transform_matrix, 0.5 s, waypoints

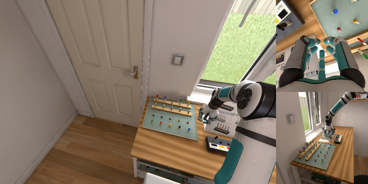R 622 -107 127, 3 0 -100, 99 15 3, 28, tips 0 -22 146, 21 -7 147, 13 18 147, -13 18 146, -21 -7 147. Base. Camera 23 209 845, 70 21 -68, 28 -96 0
matrix: -0.152 0.988 0.033 0.622 0.988 0.153 -0.002 -0.107 -0.007 0.033 -0.999 0.127; gripper: 0.028; thumb: 0.000 -0.022 0.146; index: 0.021 -0.007 0.147; middle: 0.013 0.018 0.147; ring: -0.013 0.018 0.146; little: -0.021 -0.007 0.147
base: 0.000 0.000 0.000

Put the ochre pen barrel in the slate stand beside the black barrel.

matrix: -0.151 0.987 0.058 0.783 0.988 0.151 0.004 -0.022 -0.005 0.058 -0.998 0.125
